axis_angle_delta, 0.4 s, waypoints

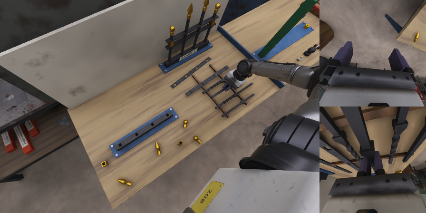R 224 -626 64, 6 27 -96, -98 20 0, 12. L 304 461 273, 0 0 -100, 0 -100 0, 94. Base. Head -45 69. Camera 200 -40 851, 26 -26 -93, -71 -71 0

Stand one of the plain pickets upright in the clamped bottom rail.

right position: 3.6 13.0 3.2; rotation: -0.22 -0.17 0.96 27.1; gripper: 0.0
left position: 0.0 0.0 0.0
base: 0.0 0.0 0.0
head: 0.2 0.0
